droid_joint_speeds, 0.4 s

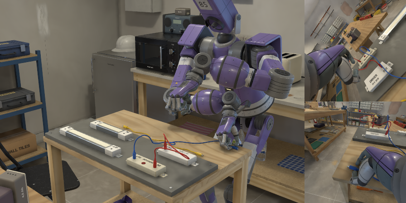R joints 72 -6 -92 104 3 -90 114, 335 248 -1, 2 47 -88, 100 -5 0, 12, tips 17 28 106, 17 66 108, 7 43 74, -10 40 66. L joints 106 47 -71 112 45 -83 47, 582 166 187, 16 18 -97, -98 18 -13, 12, tips 18 -28 107, 17 -66 108, 6 -43 74, -10 -40 66. Torso joints 418. Base. Camera 1595 1092 689, -65 -69 -31, -72 69 -1

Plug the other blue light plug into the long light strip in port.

[-0.02, -0.02, -0.01, -0.03, -0.03, -0.02, 0.03, 0.87, 0.000, 0.000, 0.000, 0.000, 0.000, 0.000, 0.000, 0.000, 0.000, 0.000, 0.000, 0.000, 0.00, 0.00, 0.00, 0.00, 0.00, 0.00, 0.00, 0.87, 0.000, 0.000, 0.000, 0.000, 0.000, 0.000, 0.000, 0.000, 0.000, 0.000, 0.000, 0.000, 0.000, 0.000, 0.000, 0.000]
